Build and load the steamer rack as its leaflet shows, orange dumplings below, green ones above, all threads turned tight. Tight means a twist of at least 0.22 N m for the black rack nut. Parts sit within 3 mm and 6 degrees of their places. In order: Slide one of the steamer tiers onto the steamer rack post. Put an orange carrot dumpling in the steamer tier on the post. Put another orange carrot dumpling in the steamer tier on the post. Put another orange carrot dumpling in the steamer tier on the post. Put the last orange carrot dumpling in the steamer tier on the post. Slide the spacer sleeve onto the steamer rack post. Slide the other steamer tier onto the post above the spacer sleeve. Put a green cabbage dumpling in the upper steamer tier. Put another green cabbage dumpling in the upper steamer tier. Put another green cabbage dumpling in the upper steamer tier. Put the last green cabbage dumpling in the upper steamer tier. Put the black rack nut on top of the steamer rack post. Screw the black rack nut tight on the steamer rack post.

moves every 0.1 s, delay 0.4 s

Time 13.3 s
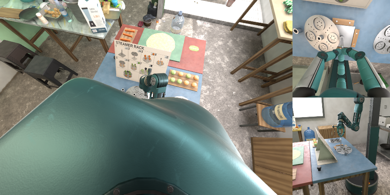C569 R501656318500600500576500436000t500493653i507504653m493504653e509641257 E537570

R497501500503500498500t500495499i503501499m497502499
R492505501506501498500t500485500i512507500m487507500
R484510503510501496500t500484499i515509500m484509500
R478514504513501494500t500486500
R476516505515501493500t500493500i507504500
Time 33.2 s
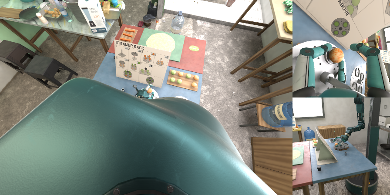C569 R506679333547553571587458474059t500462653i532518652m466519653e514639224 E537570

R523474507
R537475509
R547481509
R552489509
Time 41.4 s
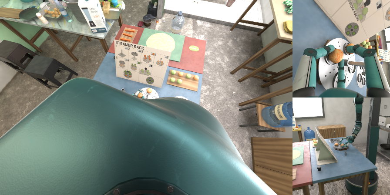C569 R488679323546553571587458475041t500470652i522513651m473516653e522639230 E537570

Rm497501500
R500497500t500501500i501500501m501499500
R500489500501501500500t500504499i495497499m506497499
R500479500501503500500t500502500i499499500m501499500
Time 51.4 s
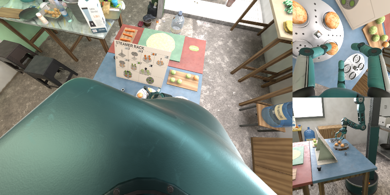C569 R520672314523587544596472504060t500461653i534519652m467519652e503641232 E537570

R545502529509516491500
R545504530510516492500
R545507531509516493500
R545508532509517494500
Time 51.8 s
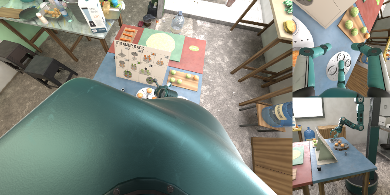C569 R540665326546575548589459479060t500461653i534520652m467519652e505642239 E537570

R545510533508517496500
R545510533507518497500
R546510533505518499500
R545511532504519500500
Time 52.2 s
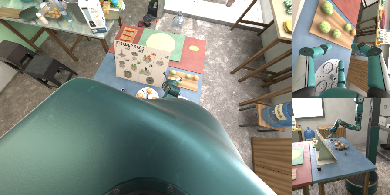C569 R560666338565563544576454454060t500461653i534520652m467519652e509642248 E537570

R546511531503519501500
R545511530502519502500
R542512525501517503500
R536512519500514503500
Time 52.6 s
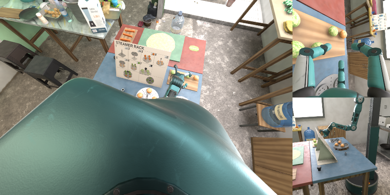C569 R580670352577556531559456432060t500461653i534520652m467519652e517639263 E537570

R525511511499510502500
R514509505499506501500
R505507501500503501500
R502504500
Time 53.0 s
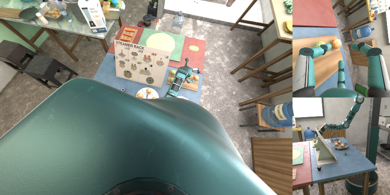C569 R599674363582557510539459417060t500461653i534520652m467519652e528630284 E537570

hold
hold
hold
R505507500
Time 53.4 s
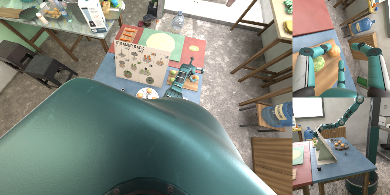C569 R606678366581558501530459414060t500461653i534520652m467519652e534622294 E537570

R510513500t500503500i498499500m502499500
R512514500t500503499i497498499m503498499
R510512500t500504499i495497499m505497499
R506508500t500504500i497498500m503498500
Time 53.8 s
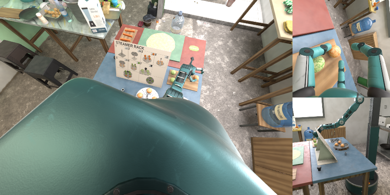C569 R607679366581559501530460414060t500461653i534520652m467519652e534621294 E537570

Rt500504501i493496501m503498501
Rt500504501i497498501m503498501
R500500500t500498500i496498500m499501500
Rt500503499m503498499
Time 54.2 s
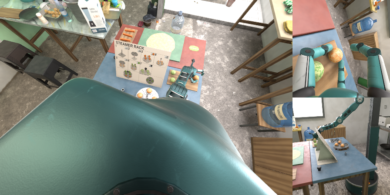C569 R611684366581558501530459414052t500465652i530517652m470517652e538616298 E537570

Rt500506498i495497498m506496498
R500499500
R495492498500499501500
R490484495500498500500m506497498
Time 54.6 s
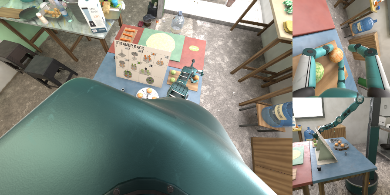C569 R611684366581559501530460414048t500466653i526515652m471517653e540615299 E537570

R482479490500497500500
R477477485500496500500
R471477481500495500500
R465476475500495499500
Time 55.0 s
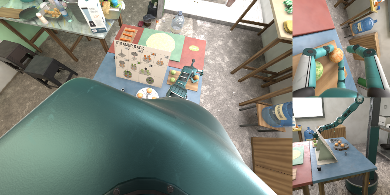C570 R610682365581559502532460414042t500469652i522512651m472516652e538617297 E537570

R460477470500494499500
R457478468500494500500
R456480468500494500500
R456483468499494499500
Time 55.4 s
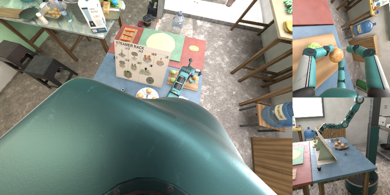C569 R599673359580559507537460416041t500469652i521512651m473515652e529629284 E537570

R456486467499494499500
R456487467500494500500
R455488467500494500500
R454490468500494500500
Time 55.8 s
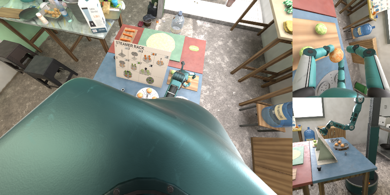C569 R581664346579559515545460420040t500470652i521512651m474515652e518638267 E537570

R453492468500494500500
R453493468500494500500
R452494469500494500500
R451496471500494500500
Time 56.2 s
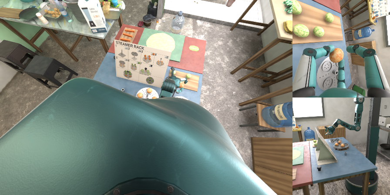C569 R562659332577559523553460425040t500470652i521512651m474515652e509642249 E537570

R450499472499494500500
R450502473499494500500
R449505475500494500500
R449509478501493500500
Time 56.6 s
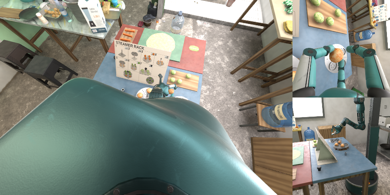C569 R542656319575559530560460430040t500470652i521512651m474515652e506641231 E537570

R449515482500493500500
R452522488500494500500
R458528494500496500500
R469534499500497501500
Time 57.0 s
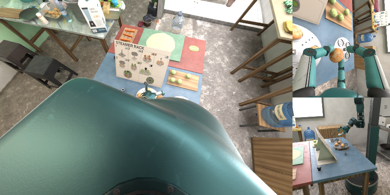C569 R524656309572559536565459436040t500470652i521512651m474515652e518637220 E537570

R481533502500498501500
R490525502
R496514501500499501500
R499507500
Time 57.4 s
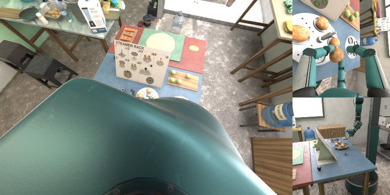C569 R503666303569558543570459442040t500470652i521512651m474515652e528638229 E537570

R500504500
R500502500
R500501500
hold
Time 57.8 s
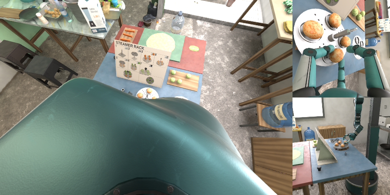C569 R499675304568559544571460443040t500470652i521512651m474515652e527639232 E537570

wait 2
R500503500
R500507499m503498499
R500508499t500501500m501499500
R500507499t500499500m499500500
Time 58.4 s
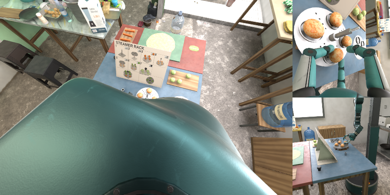C569 R499676304568559544572460443040t500470652i521512651m474515652e527638232 E537570

R500504499t500498500i501501500m499501500
R500502500t500498500i502501500m498501500
Rt500497500i503502500m498501500
Rt500493500i507504501m495503500
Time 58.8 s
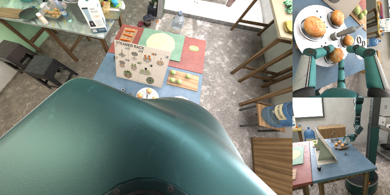C569 R499679304568559544572460443040t500469652i521512651m474515652e527638232 E537570

Rt500491500i509505501m495503500
Ri508505501
Rt500498501i505503501
R500498500t500503501i497498501m503498501
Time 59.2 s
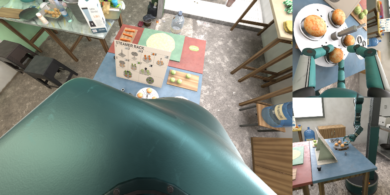C569 R499679304568559544572460443045t500468652i524514651m471517652e527638232 E537570

R500492500t500510501i493496501m508495501
R499487500499501501500t500503500i499499500m501499500
R498489501498501504500t500506498i494497498m506496498
R496492502498501505500t500504500i497498500m504498500
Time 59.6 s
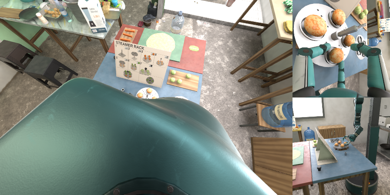C569 R499680304568559544572460443060t500460652i532518652m467519652e527638232 E537570

R493495503497501505500t500502500i498499500m502499500
R490496504497502506500t500504499i496497499m504497499
R489498506497502506500t500503500i499499500m502499500
R486498508497501506500t500502499i497498499m503498499
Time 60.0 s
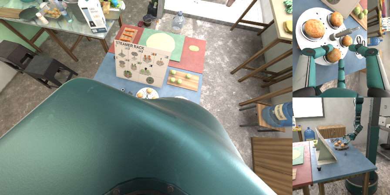C569 R498676304566562542573462443046t500468652i526515652m473516652e527639231 E537570

R482498510496501507500t500502499i497498499m504498499
R476499515496502510500t500503499i496498499m506497498
R467502522494503513500
R461504528492503516500
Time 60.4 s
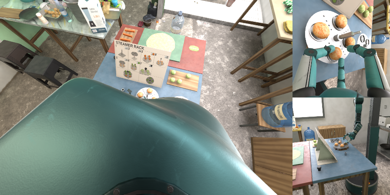C569 R494674306562569538574465443038t500472652i523513652m476514652e523639233 E537570

R458505531491503517500t500497502i504502502m496502502
R459507531491504518500
R461507532491504518500t500498501
R463507532491503518500
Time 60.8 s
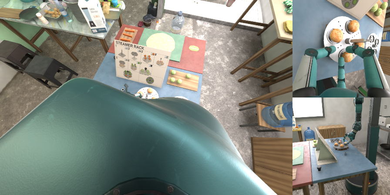C569 R482675313551580530577472443030t500475651i520511651m480511650e514641239 E537570

R465508530492503518500
R469509527492504518500
R476508520492503516500
R484507514494502514500
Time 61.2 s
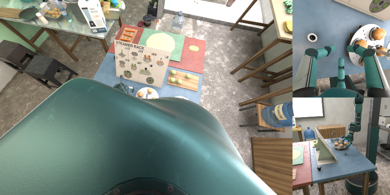C569 R465678326531594516580484442038t500472653i523513653m476514652e501641254 E537570

R493505507496502510500
R498503502498501506500
R499502500
R500502500500500501500
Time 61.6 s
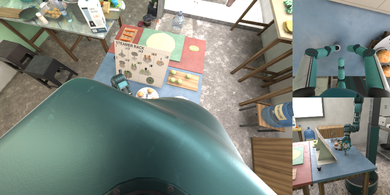C569 R452682335508600503579495439038t500472652i523514653m476514652e495638266 E537570

hold
hold
hold
R500507499
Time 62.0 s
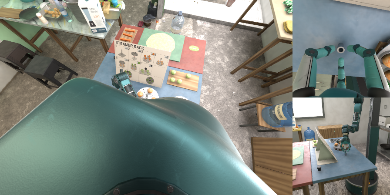C569 R451683337501600500579500438038t500472652i523514653m476514652e495638268 E537570

R500513499t500503500i497498500m502499500
R500515500499501501500t500503499i496498499m503498499
R500512500t500507498i491495497m509495497
R500508500500500500500t500504500i497498500m503498500
R500504500i498499501m502499501
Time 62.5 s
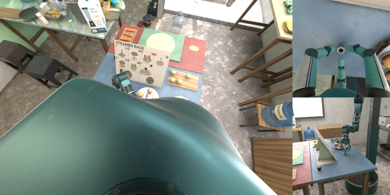C569 R451683337500600500578500438038t500472652i523514653m476514652e495638268 E537570

Rt500502501i498499501m501499501
Rt500504501i497498501m503498501
Rt500504500i496498500m504498500
Rt500505500i496497500m504498500
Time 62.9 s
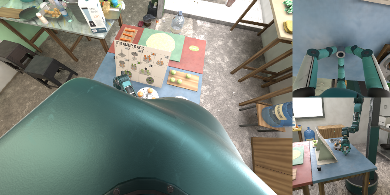C569 R451689336500600499578500437025t500478651i517510651m482510651e496638267 E537570

Rt500504499i496497498m504498498
Rt500509495i488493493m512493493
R500500499t500515492i481489488m519489488
R502495498502501501500t500516491i480489487m520488487
